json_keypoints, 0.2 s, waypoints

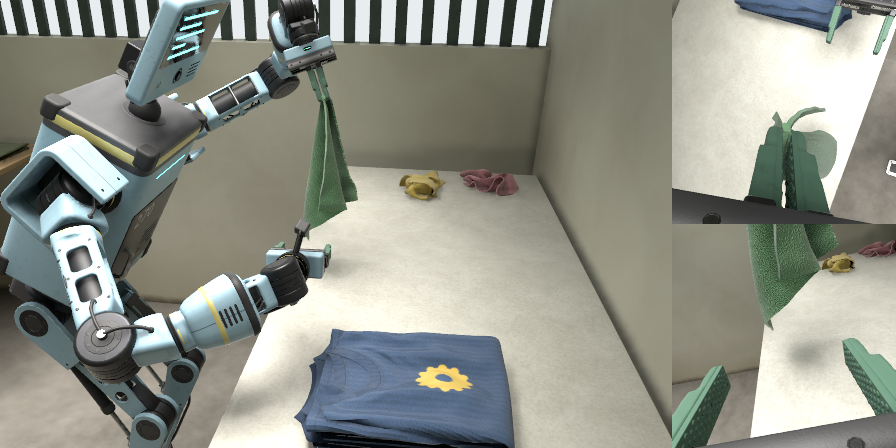R 506 -134 980, 0 98 -18, 100 0 1, 90. L 514 92 1262, 35 -38 -86, -94 -14 -32, 5. Base. Camera 710 -1223 1540, -11 90 -41, 99 13 0
{"right": {"points": [506.5, -251.8, 1001.8, 451.6, -133.9, 979.6, 561.3, -133.6, 980.7]}, "left": {"points": [471.5, 137.0, 1364.9, 502.0, 89.8, 1258.2, 525.3, 93.2, 1266.2]}, "base": [0.0, 0.0, 0.000]}

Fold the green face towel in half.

{"right": {"points": [506.3, -251.9, 1001.8, 451.5, -134.0, 979.6, 561.1, -133.8, 980.6]}, "left": {"points": [471.2, 136.9, 1365.3, 503.9, 90.1, 1259.3, 522.7, 92.9, 1265.7]}, "base": [0.0, 0.2, 0.000]}
